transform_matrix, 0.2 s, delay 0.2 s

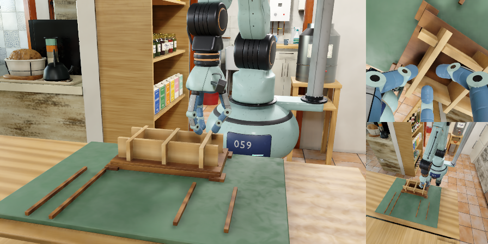R 403 -91 113, 1 0 -100, 1 -100 0, 29, tips 0 -23 147, 20 11 146, -19 11 147. Base. Camera 1211 52 358, -93 -23 -27, -24 97 0
matrix: 1.000 0.009 0.007 0.403 0.009 -1.000 0.005 -0.091 0.007 -0.004 -1.000 0.113; gripper: 0.029; thumb: 0.000 -0.023 0.147; index: 0.020 0.011 0.146; middle: -0.019 0.011 0.147
base: 0.000 0.000 0.000

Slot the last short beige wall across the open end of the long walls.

matrix: 1.000 0.008 0.004 0.403 0.008 -1.000 0.005 -0.091 0.004 -0.005 -1.000 0.174; gripper: 0.063; thumb: 0.000 -0.039 0.147; index: 0.034 0.019 0.147; middle: -0.034 0.019 0.147
